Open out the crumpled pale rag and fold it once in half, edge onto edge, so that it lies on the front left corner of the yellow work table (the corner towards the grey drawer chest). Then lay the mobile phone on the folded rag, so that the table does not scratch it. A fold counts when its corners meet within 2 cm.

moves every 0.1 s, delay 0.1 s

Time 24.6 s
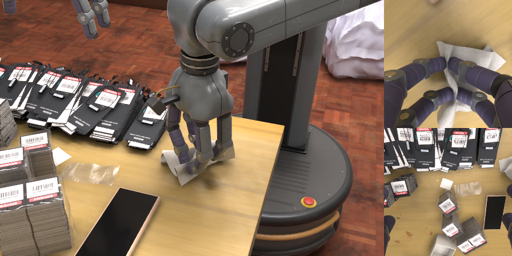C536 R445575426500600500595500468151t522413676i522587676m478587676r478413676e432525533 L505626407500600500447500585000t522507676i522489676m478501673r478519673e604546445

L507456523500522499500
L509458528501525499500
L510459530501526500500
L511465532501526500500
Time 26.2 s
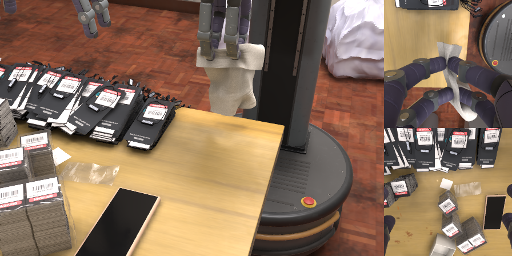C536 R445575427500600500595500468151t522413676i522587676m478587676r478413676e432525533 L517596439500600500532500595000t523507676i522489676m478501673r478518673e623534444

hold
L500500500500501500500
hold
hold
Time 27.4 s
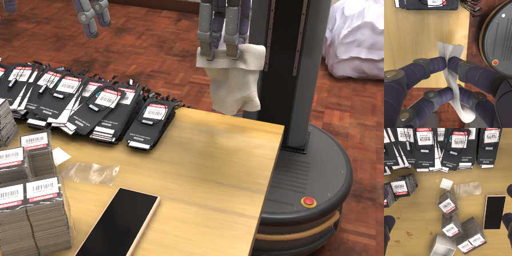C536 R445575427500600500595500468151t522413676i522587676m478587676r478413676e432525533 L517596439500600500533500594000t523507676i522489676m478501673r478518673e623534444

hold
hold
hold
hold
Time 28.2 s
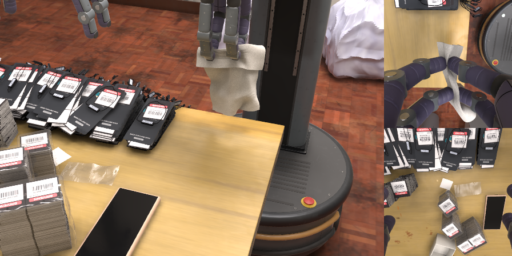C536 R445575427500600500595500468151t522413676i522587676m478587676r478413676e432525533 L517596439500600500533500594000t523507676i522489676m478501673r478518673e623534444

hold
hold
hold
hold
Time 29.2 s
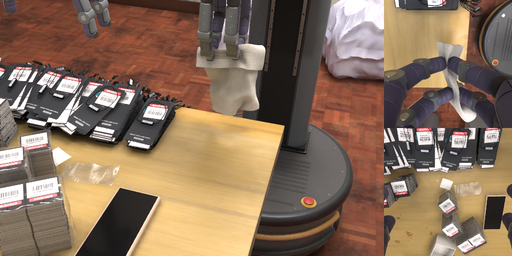C536 R445575427500600500595500468151t522413676i522587676m478587676r478413676e432525533 L517598439500600498533502594000t523507676i522489676m478501673r478518673e623534444

L495527488490500504500e503501500
L493530478488500504500e502502500
L491531471488500504500
L490531469488500504500
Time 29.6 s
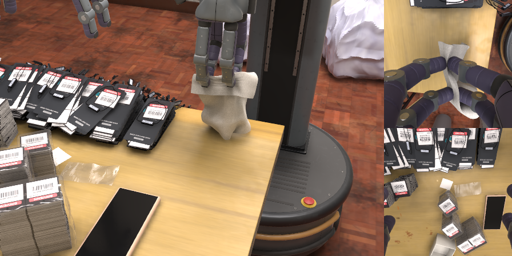C536 R445575427500600500595500468151t522413676i522587676m478587676r478413676e432525533 L514611430494598482532519593000t523507676i522489676m478501673r478518673e623536444

L489530468488500504500
L490530468489501504500
L491528471489501504500
L492526476490500504500
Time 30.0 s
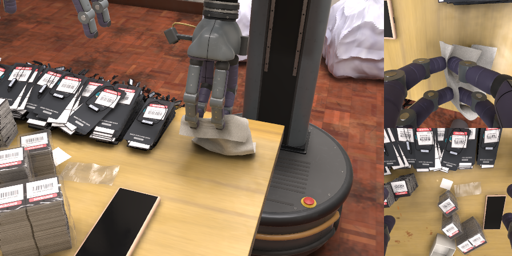C536 R445575426500600500595500468151t522413676i522587676m478587676r478413676e432525533 L509623416489594466531535588000t523507676i522489677m478501673r478518673e620540444

L495523486
L498521493500500500500
L499517496506500498500
L500513497512500496500
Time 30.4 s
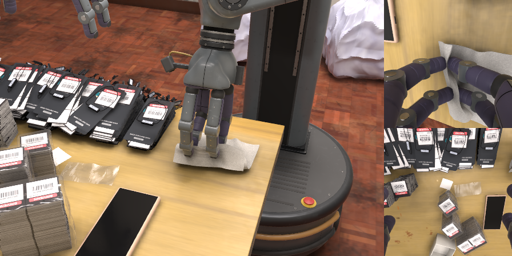C536 R445574427500600500595500468151t522413676i522587676m478587676r478413676e432525533 L507633412489593466531536588000t523507676i522489677m478501673r478518673e617545444

L499507495519500494500
L498503493523500493500
L497502493523500493500
L498502494522500493500
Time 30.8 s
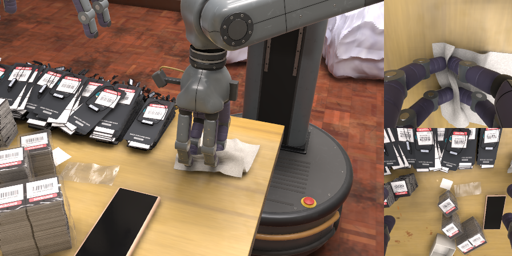C536 R445575426500600500595500468151t522413676i522587676m478587676r478413676e432525533 L507635410499600497533503594000t523507676i522489676m478501673r478518673e607551445

L498502495519500494500
L499503496515500495500
L499503498509500497500
L500504500503500498500
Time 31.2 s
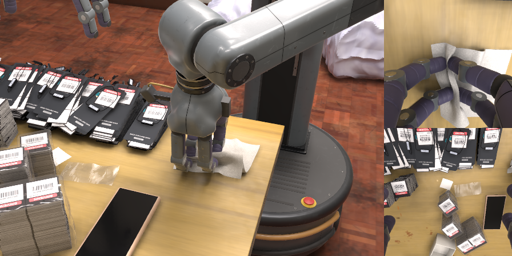C536 R445575427500600500595500468151t522413676i522587676m478587676r478413676e432525533 L506635409506598520532479592000t523507676i522490676m478501673r478518673e593556449

hold
hold
L501503499t499467479i500546469m500535474r500463480
L499503495t499480488i500531482m500520486r500474489
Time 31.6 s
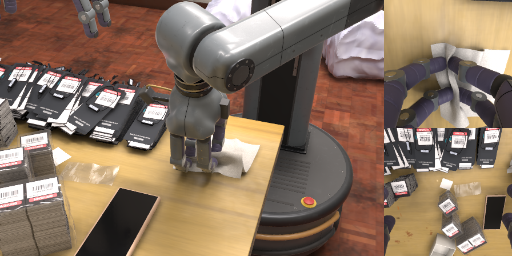C536 R445574427500600500595500468151t522413676i522587676m478587676r478413676e432525533 L506635409506598520532479592000t523507676i522490676m478501673r478518673e592556449

L498504492t499505497i500501495m500490499r500496499
L498503490t499521500i500481500m500471503r500511503
L497502490t500524501i500477501m500469503r500515503
L497500490t500519501i500477502r500515503
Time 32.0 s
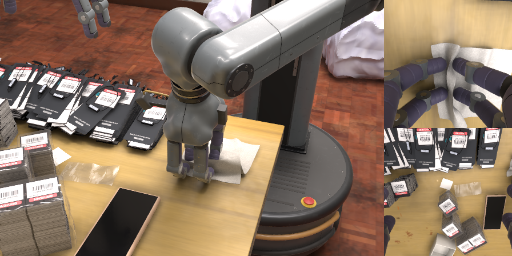C536 R445575427500600500595500468151t522413676i522587676m478587676r478413676e432525533 L505635405507598520532478592025t522525676i522481674m478482674r478525675e587556451

L498502490t500506500i500481502m500482502r500506501
L498504489i500486502m500487502
L498505489t500498500i500488502m500488502
Lt500499500
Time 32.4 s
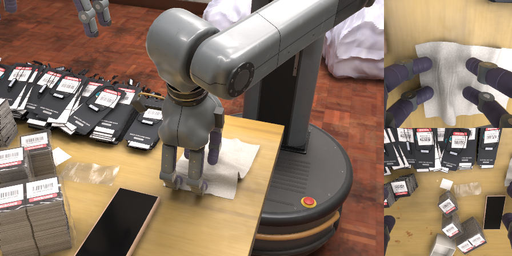C536 R445574427500600500595500468151t522413676i522587676m478587676r478413676e432525533 L503634401507598520532479592043t522531676i522469674m478470674r478531676e581556454

Li500491503
Lm500491503
L501506498
Li500492503
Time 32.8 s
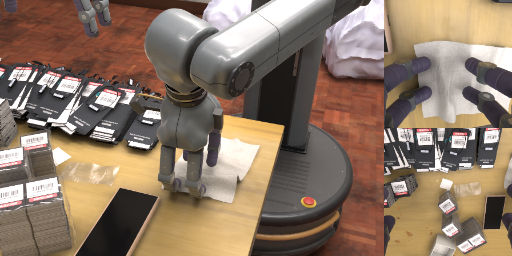C536 R445574427500600500595500468151t522413676i522587676m478587676r478413676e432525533 L503634401507598519532479592044t522531676i522468675m478468675r478531676e580556454

hold
L500500499499500500500i500493503m500493503
L501495501496500501500
L503491504494500501500
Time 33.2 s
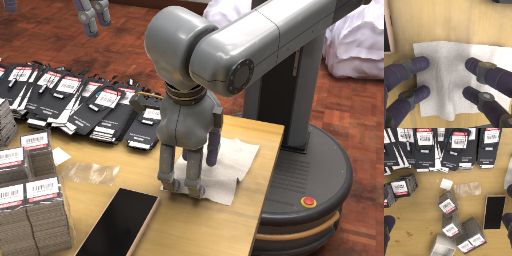C536 R445575427500600500595500468151t522413676i522587676m478587676r478413676e432525533 L503633401506598517533482593049t522531676i522463678m478463678r478531676e584555452

L506486511492499502500i500501500m500501500
L507483518492499503500i500506498m500506498
L508484522492500503500i500507498m500507498
L508487522494500502500
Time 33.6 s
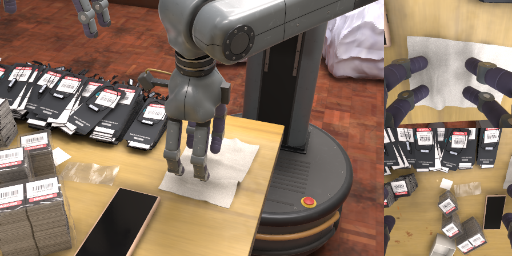C536 R445574427500600500595500468151t522413676i522587676m478587676r478413676e432525533 L506627407502600504532496594045t522531676i522467677m478467677r478531676e601549446

L507492521497500501500i500503499
L504496513499500501500
Li500501500
hold
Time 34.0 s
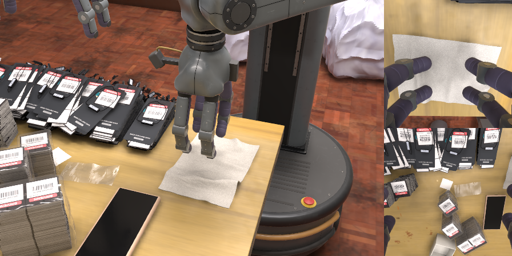C536 R445574427500600500595500468151t522413676i522587676m478587676r478413676e432525533 L508624413500600500532500595042t522531676i522469676m478469676r478531676e608547445

L500500500
L501500500
L503503498500502500500
L505507496500504500500
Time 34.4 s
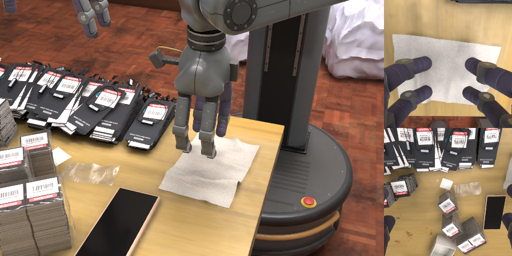C536 R445574427500600500595500468151t522413676i522587676m478587676r478413676e432525533 L508625412500600501534499594042t522531676i522469676m478469676r478531676e608547445

L507512495500505500500
L509516494500506500500
L507518495500505500500
L504517497499503500500
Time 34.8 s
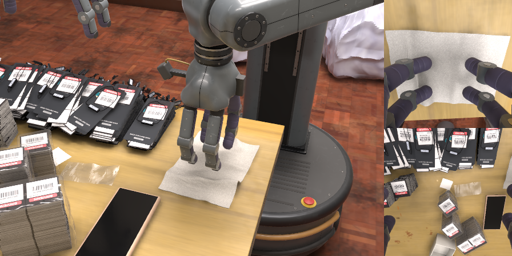C536 R445575426500600500595500468151t522413676i522587676m478587676r478413676e432525533 L511631410500600501541499591042t522531676i522469676m478469676r478531676e610550444

L501514500
L500509501
L500504500
hold
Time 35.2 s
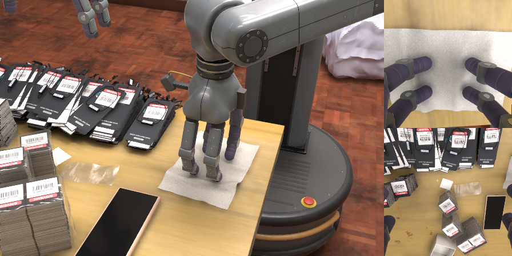C536 R445574427500600500595500468151t522413676i522587676m478587676r478413676e432525533 L511635410500600500542500591042t522531676i522470676m478469676r478531676e610552445

Lm500501500
hold
Lt500497500i500503500m500504500r500496500
L501503500t500495500i500505500m500505500r500495500
L501504500t500495500m500505500r500495500
Lt500495500i500505500m500505500r500495500
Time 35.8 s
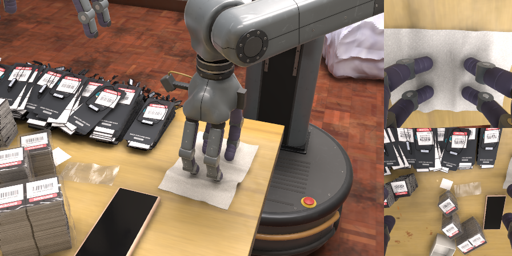C536 R445574427500600500595500468151t522413676i522587676m478587676r478413676e432525533 L512635410500600500542500591035t522527676i522473676m478473676r478528676e610552445

L500505500t500495500i500505500m500505500r500495500
Lt500495500m500505500r500495500
Lt500495500i500504500m500505500r500495500
Lt500496500i500504500m500505500r500496500
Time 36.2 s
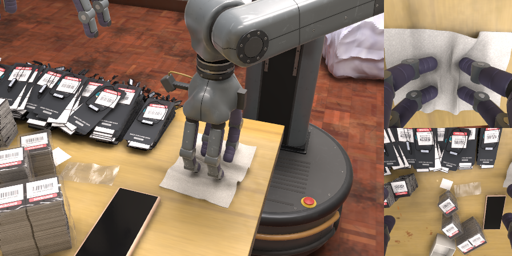C536 R445574427500600500595500468151t522413676i522587676m478587676r478413676e432525533 L511635410500600500542500591024t522521676i522478676m478478676r478522676e610552445

L501506501t500496500i500504500m500505500r500496500
Lt500496500i500504500m500504500r500496500
L501505500t500496501i500504501m500504501r500496501
Lt500496501i500504501m500504501r500496501
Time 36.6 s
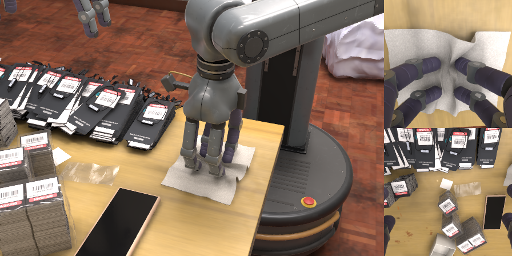C536 R445574427500600500595500468151t522413676i522587676m478587676r478413676e432525533 L511635410500600500542500591015t522516675i522482675m478484675r478517675e610552445

Lt500496500i500504500m500504500r500496500
Lt500495500i500505500m500505500r500495500
Lt500495500i500505500m500505500r500495500
Lt500496500i500504500m500505500r500495500
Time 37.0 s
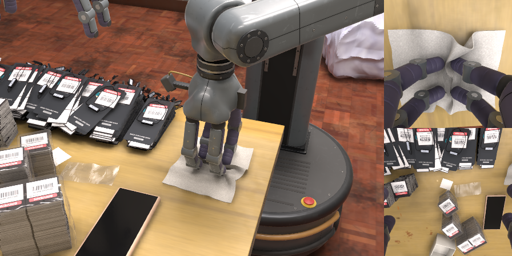C536 R445574427500600500595500468151t522413676i522587676m478587676r478413676e432525533 L511635410500600500542500591004t522510676i522487676m478489676r478513676e610552445

Lt500496500i500505500m500505500r500495500
Lt500495500i500505500m500505500r500495500
L501505500t501500500m500505500r500495500
Lt500500499i500501499m500507499r500494499
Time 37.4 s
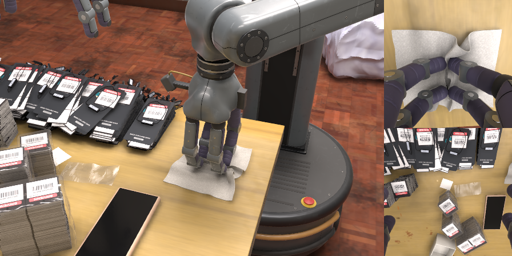C536 R445574427500600500595500468151t522413676i522587676m478587676r478413676e432525533 L511635410500600500542500591000t522508677i522489677m478491677r478509677e610552445

Lt500497499i500503499m500503499r500497499
Lt500485494i500518492m500519491r500481491
Lt500474486i500534480m500534478r500465479
L501505500t500466479i500546468m500546467r500454467
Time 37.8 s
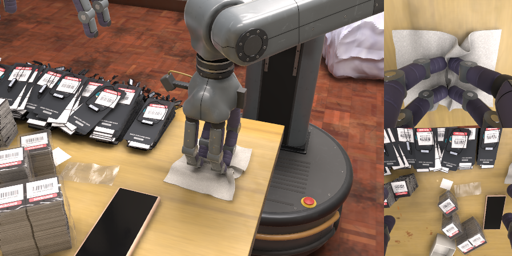C536 R445574427500600500595500468151t522413676i522587676m478587676r478413676e432525533 L511635410500600499542500591000t522507676i522489676m478492677r478509677e610552445

hold
L501506500
hold
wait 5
L500499500
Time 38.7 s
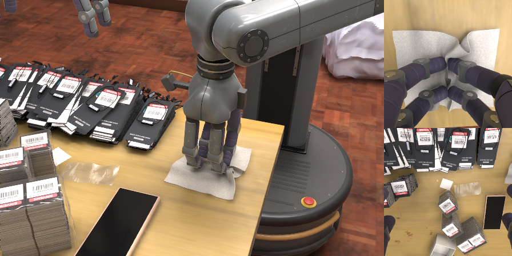C536 R445574427500600500595500468151t522413676i522587676m478587676r478413676e432525533 L511635410500600499542501591000t522507676i522489676m478493676r478508676e610552445

L501497500
L500490500
L500483501501500500500
L500483501
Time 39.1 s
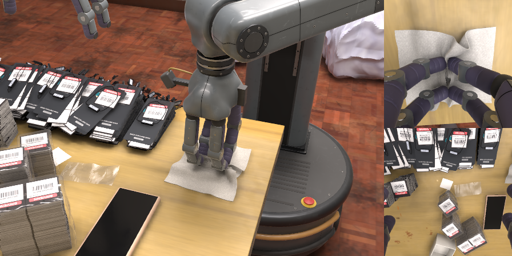C536 R445575426500600500595500468151t522413676i522587676m478587676r478413676e432525533 L511631410500600500542500591000t522507676i522489676m478494676r478508676e610550444

L501489500
L500494499
hold
hold
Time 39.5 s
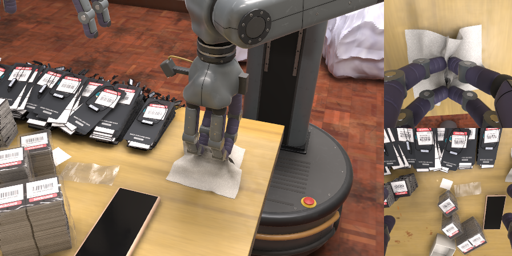C536 R445575426500600500595500468151t522413676i522587676m478587676r478413676e432525533 L511628410500600501542499591000t522507676i522489676m478494676r478508676e611549444

hold
L500493501500499500500
L500485502500498500500
L497474505500494500500
L495469511500489500500
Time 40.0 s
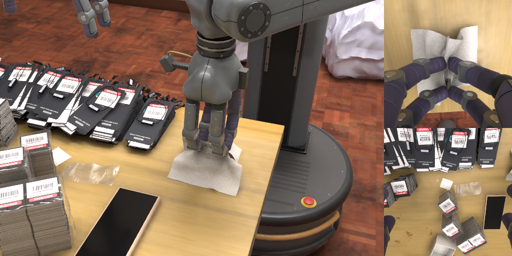C536 R445575426500600500595500468151t522413676i522587676m478587676r478413676e432525533 L511624410500600500539499592000t522507676i522489676m478494676r478508676e611546444

L492472514500482500500
L492481515501475500500
L493489513502472501500r500455468
L494496510503472502500
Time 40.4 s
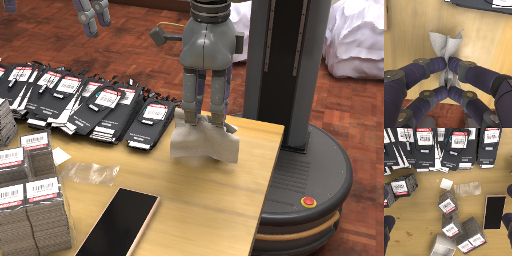C536 R445575427500600500595500468151t522413676i522587676m478587676r478413676e432525533 L508613416500600501510499600000t522507676i522489676m478495676r478507675e611542444

L495500509503472502500r500457469
L496500510503472501500
L496499510503472501500
L495499509502472501500m500543469
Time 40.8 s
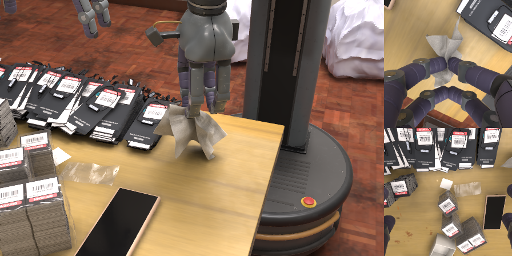C536 R445575426500600500595500468151t522413676i522587676m478587676r478413676e432525533 L506612421496600504468495595000t522507676i522490676m478495676r478507675e611543444

L495499509502472502500
L495499510503472502500
L496499510503472502500
L496499510503472501500
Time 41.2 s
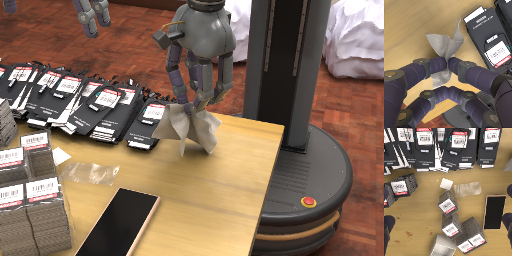C536 R445575427500600500595500468151t522413676i522587676m478587676r478413676e432525533 L504612425492600506432490572000t522507676i522490676m478495676r478507675e613544444

L495499509502473501500e503496500
L495499509502474501500
L497499507502480501500
L498499504501487501500
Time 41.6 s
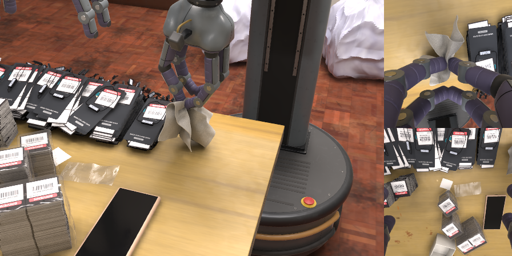C536 R445575427500600500595500468151t522413676i522587676m478587676r478413676e432525533 L502612429488599505409487540000t522507676i522490676m478495676r478507675e614543444

L499499502501493501500
hold
L501500500500500500500
L500500500
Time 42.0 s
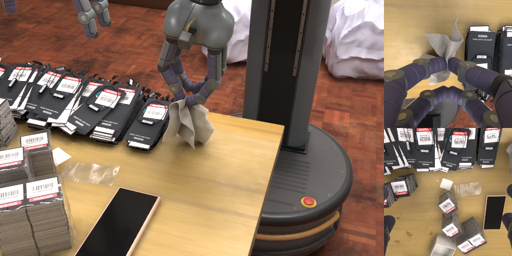C536 R445575427500600500595500468151t522413676i522587676m478587676r478413676e432525533 L501611430487599505406486532000t522507676i522490676m478495676r478507675e614543444

hold
hold
hold
hold
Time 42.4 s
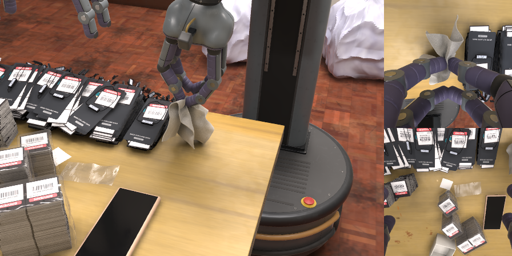C536 R445575427500600500595500468151t522413676i522587676m478587676r478413676e432525533 L501612430487599505406486532000t522507676i522490676m478495676r478507675e614543444

hold
hold
L499498499500495498500
L497496497499489496500
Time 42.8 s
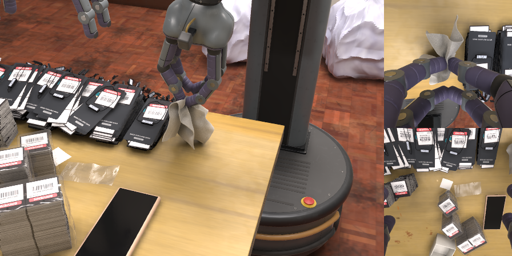C536 R445575427500600500595500468151t522413676i522587676m478587676r478413676e432525533 L501612430487599505406486531000t522507676i522490676m478495676r478507675e614543444

L494493494499482494500
L493492493499476493500
L492492492499473493500
L492494491499472494500
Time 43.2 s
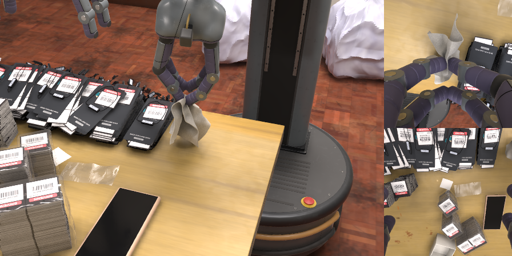C536 R445575427500600500595500468151t522413676i522587676m478587676r478413676e432525533 L499609427496600501400496502000t521507676i522490676m478495676r478507675e605539445

L493497491499472496500
L493499491499472499500
L493501491500472500500
L494501490500471500500
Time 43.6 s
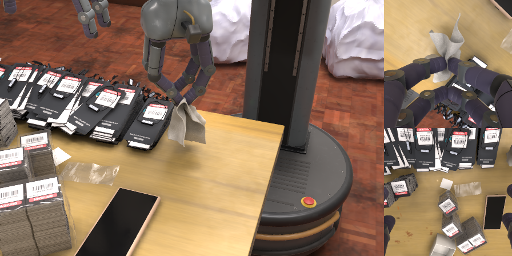C536 R445575427500600500595500468151t522413676i522587676m478587676r478413676e432525533 L496607423500600500408500460000t521506676i522490676m478495676r478507675e598538447

L493501491499471500500
L493501491499471501500
L493501491499471501500
L494502491500472500500
